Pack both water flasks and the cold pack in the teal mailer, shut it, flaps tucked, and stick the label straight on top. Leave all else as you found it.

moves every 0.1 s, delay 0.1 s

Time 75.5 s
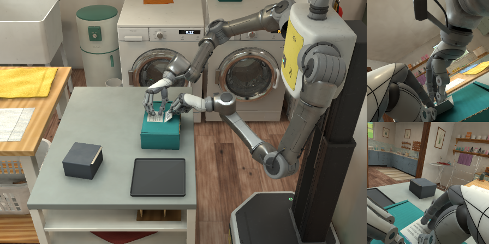C536 R477745607498586450412474460017t516535634i525568636m506568636r489569631e547702717 L493743605432573507573568506000t517459633i519445635m507452569r489454560e592752534

Rr499499501 L497496499499501484500e468489498
Rt499496501 L497497499499500482500t499505500i499494500m500500501r500500501e467487500
L497498499499500481500t499508500i499491500m500501505r500501505e467485501
Rt499496501 L497499499499500481500t498510500i498492500m500501504r500501506e467484501
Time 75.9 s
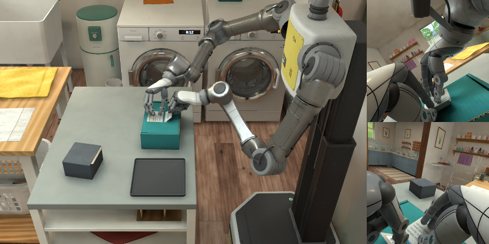C536 R477745606498587450412474459017t516534634i525568636m506568636r489568631e547702716 L493743605452587507588548504000t517462633i518441635m507452569r489454561e579746534

L498498498500500482500t499507501i499496501r500501506e467484501
L501498498500500482500t499509501i499495501m500502504r500501506e469483500
Rt499495502r499500501 L504498498500500482500t498513500i499493500m500502504e473483501
R501509500500500499500t499495502 L507497499499500487500t497519500i499490500m500501504e483489503
